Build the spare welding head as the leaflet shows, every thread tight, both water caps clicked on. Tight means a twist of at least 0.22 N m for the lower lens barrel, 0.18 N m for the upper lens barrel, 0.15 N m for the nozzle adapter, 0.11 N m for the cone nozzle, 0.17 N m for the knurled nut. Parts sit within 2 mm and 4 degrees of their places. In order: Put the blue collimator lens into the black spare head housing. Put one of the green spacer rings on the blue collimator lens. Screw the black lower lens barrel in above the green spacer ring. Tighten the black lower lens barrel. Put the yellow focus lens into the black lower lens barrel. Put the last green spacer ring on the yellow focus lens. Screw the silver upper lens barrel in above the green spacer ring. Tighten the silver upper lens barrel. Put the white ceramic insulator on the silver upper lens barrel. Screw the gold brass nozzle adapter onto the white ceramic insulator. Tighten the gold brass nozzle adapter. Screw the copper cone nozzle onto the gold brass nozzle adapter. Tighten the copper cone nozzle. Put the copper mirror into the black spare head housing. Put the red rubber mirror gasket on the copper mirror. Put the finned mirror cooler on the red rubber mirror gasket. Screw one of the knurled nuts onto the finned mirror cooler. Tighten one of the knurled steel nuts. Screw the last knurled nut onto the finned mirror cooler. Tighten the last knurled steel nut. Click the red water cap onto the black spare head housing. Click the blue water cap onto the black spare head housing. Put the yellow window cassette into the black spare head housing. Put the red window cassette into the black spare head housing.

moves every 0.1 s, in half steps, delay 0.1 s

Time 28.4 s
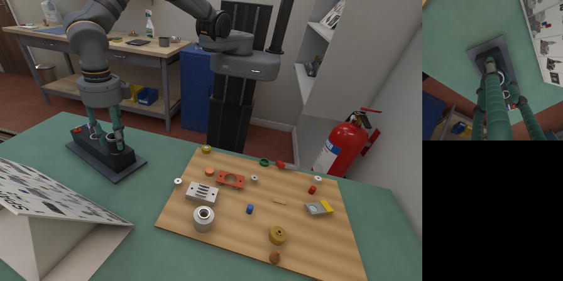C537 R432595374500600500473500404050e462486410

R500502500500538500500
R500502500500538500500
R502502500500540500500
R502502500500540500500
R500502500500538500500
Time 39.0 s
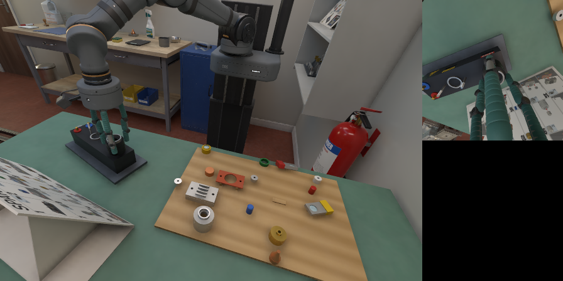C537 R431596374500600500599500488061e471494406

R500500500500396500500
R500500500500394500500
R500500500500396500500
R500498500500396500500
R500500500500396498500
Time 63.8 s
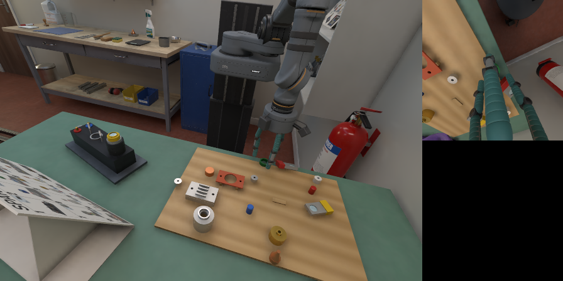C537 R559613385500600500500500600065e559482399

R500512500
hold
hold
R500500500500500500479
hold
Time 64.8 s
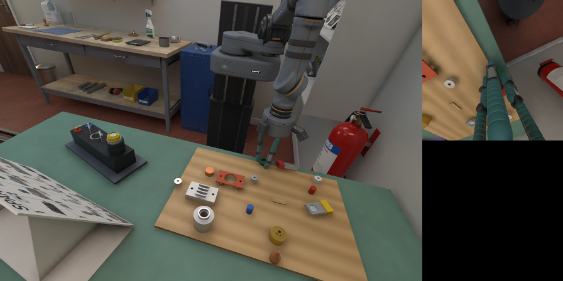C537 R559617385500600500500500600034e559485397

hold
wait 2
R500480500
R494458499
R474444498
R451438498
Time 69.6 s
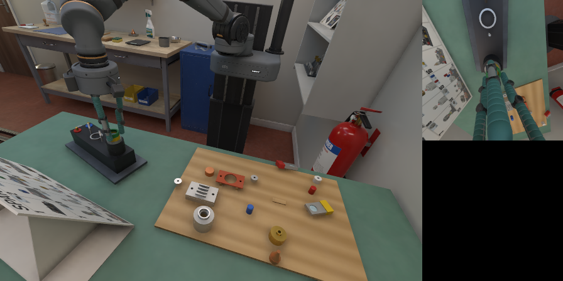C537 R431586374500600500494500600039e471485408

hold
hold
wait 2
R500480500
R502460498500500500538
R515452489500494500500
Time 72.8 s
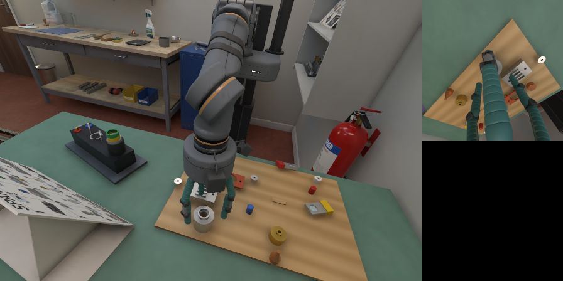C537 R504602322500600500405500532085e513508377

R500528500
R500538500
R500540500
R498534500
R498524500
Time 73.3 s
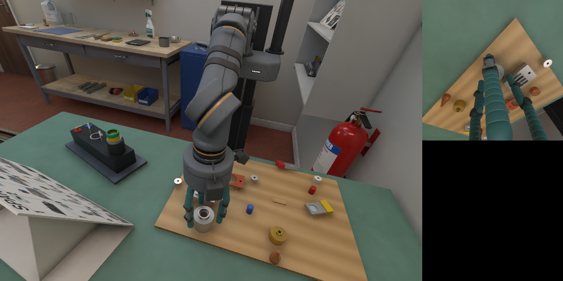C537 R504609322500600500405500532067e513513376

R500512498
hold
R500500498
R500500500500500500478
hold
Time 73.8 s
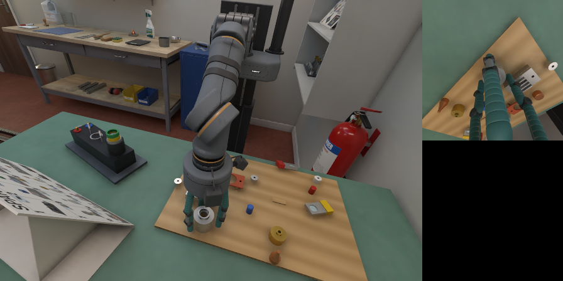C537 R504612322500600500405500532067e513516376

hold
hold
hold
hold
hold
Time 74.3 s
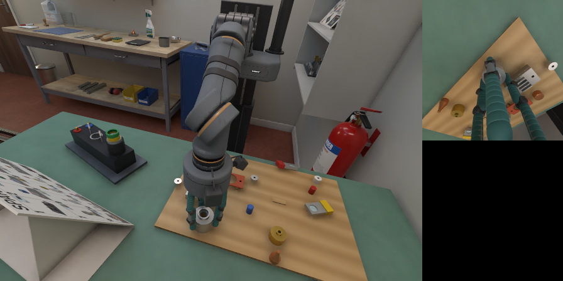C537 R504612322500600500405500532052e513516376

R500500500500500500504
hold
hold
hold
hold
R498480502
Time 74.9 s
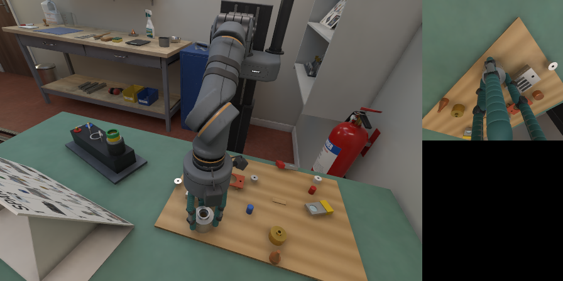C537 R504612322500600500405500532052e513516376

R493456505500496500500
R478438518500480500500
R458430534502462500500
R437432548502450500500
R427440556502444500500
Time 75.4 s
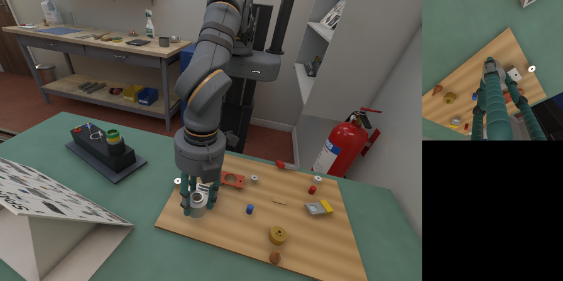C537 R497599327500600499401500513052e510502379

R420448559502442500500
R420452561502442500500
R419456563502442500500
R417460562502440500500
R413464563502440500500
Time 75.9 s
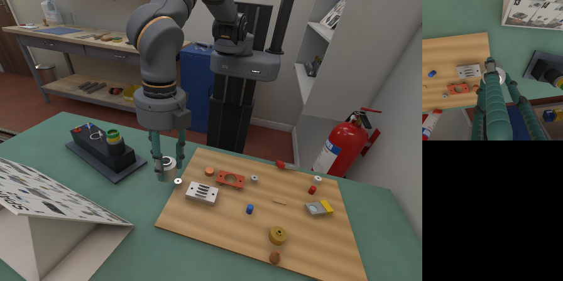C537 R475585342500600498409499459051e496485391

R412468565502442500500
R412470565502442500500
R413472563502440500500
R412476565502440500500
R413484563502442500500
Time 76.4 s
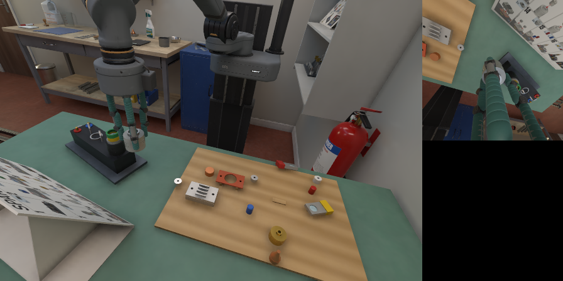C537 R452577359500600499444500417051e481477404

R415494562502444500500
R420502557500448500500
R444516541500466500500
R468524524500484502500
R488516508
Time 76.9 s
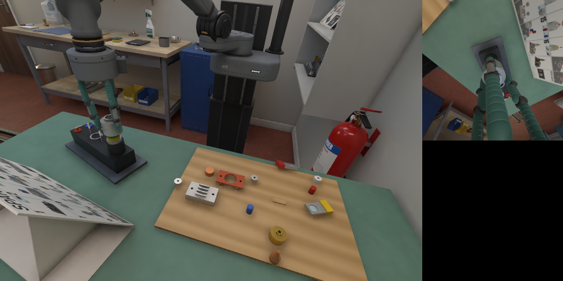C537 R432578374501600500483500401051e467478414

hold
hold
hold
R500510500
R500520500
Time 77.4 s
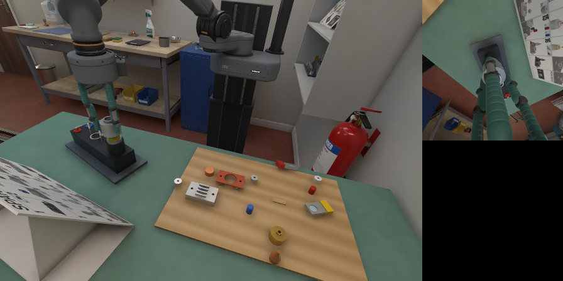C537 R431580374500600500484500401051e466478414

R500522500
R500516500500502500500
R500510500500516500500
R502506500500530500500
R500504500500538500500
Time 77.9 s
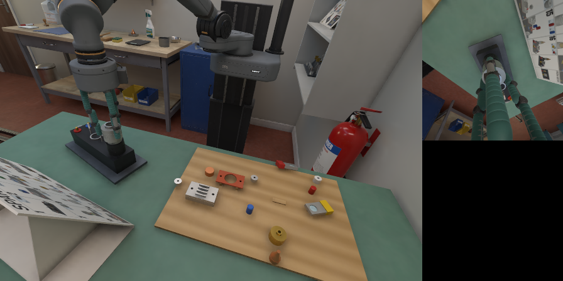C537 R431584374500600500476500403051e465481413

R500502500500538500500
R500502500500538500500
R500502500500538500500
R500502500500540500500e508502491
R500502500500540500500
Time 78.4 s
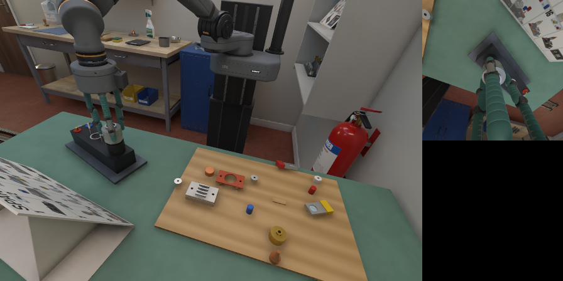C537 R431585374500600500443500418051e465481412

R500502498500538500500
R500504500502534502500
R500502500500520502500
R500502500500508500500
hold
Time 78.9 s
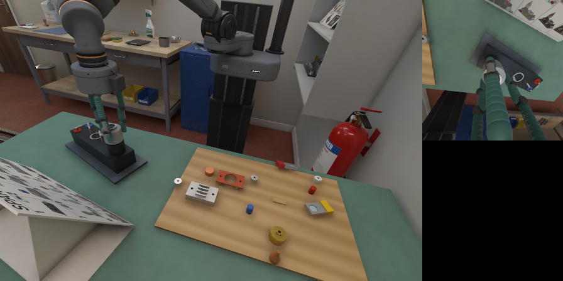C537 R431586374500600500423500436051e466482411

hold
R500502500500544500500
R500502500500590500500
R500502500500608500500
R500502500500608500500
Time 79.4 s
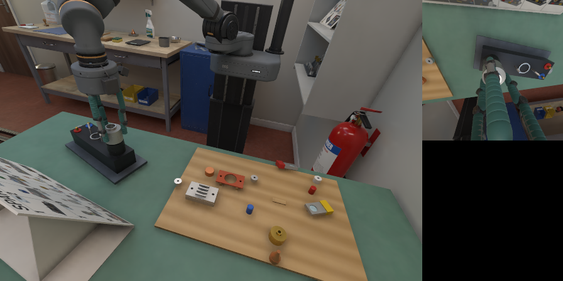C537 R431586374500600500403500475051e467482410

R500502500500610500500
R500502500500610500500
R500502500500610500500
R500502500500610500500
R500502500500610500500
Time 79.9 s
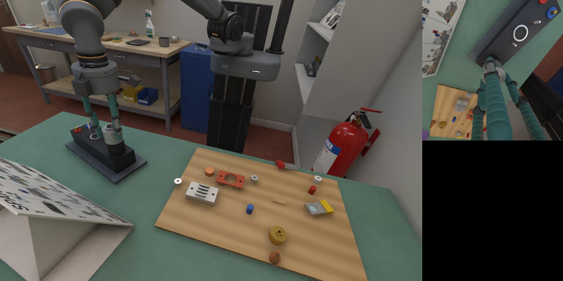C537 R431586374500600500429500570051e469483409

R500500500500610500500
R500500500500608500500
R500500500500608500500
R500500500500608500500
R500500500500610500500
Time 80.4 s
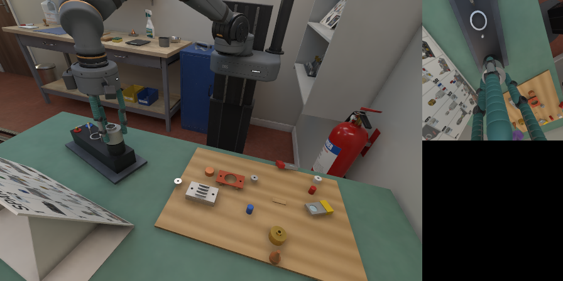C537 R431586374500600500523500597051e471485408

R500500500500612500500
R500500500500608502500
R500500500500608502500
R500500500500610500500
R500500500500612502500
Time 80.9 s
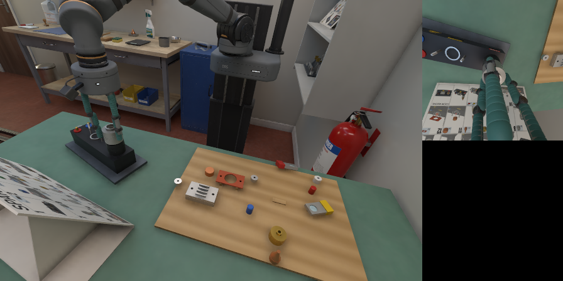C537 R431586374500600501595500531051e473487408

R500500500500610502500
R500500500500608500500
R500500500500600500510
R500500500500566500508
R500500500500518500500
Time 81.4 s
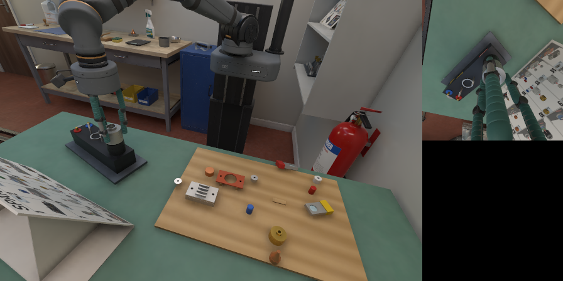C537 R431586374500600501579500439055e475490407

R500502500500460500500
R500502500500416500500
R500500500500398500500
R500498500500394500500
R498498500498394500500
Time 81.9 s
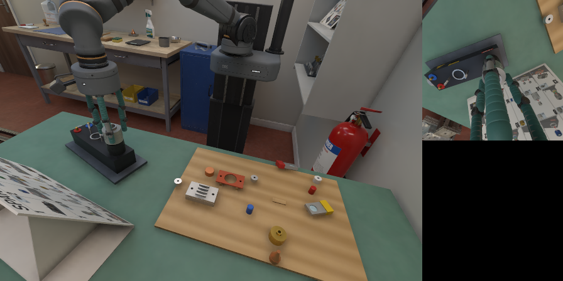C537 R432586374500600501600500491060e474489407

R500500500500396500500
R500500500500394500500
R500500500500394500500
R500500500500396500500
R500500500500396500500
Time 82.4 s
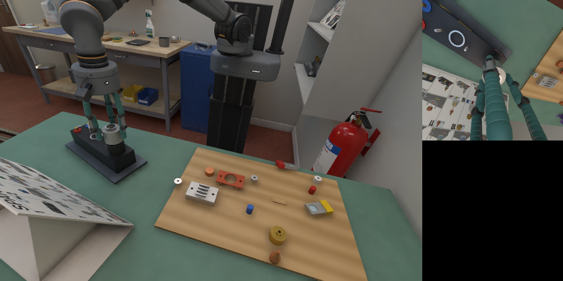C537 R431586374499600500562500578060e472486408

R500500500500396500500
R500500500500396498500
R500500500500396498500
R500500500500394500500
R500500500498396500500
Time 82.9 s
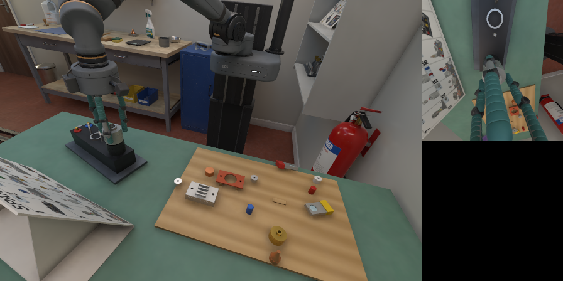C537 R431586374500600500469500595060e470484409

R500500500500396500500
R500500500500394500500
R500500500500394500500
R500500502500396498500
R500500500500396498500
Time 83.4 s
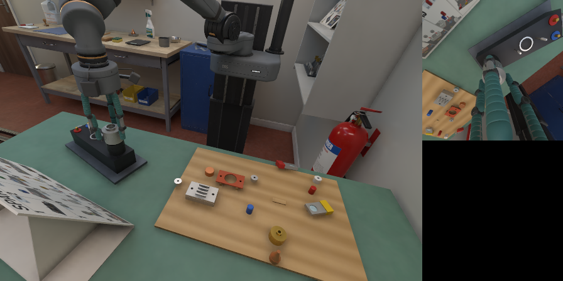C537 R432586374500600500404500527060e468482410

R500500500500394500500
R500500500500394500500
R500500500500396500500
R500500500500396500500
R500500500500396500500
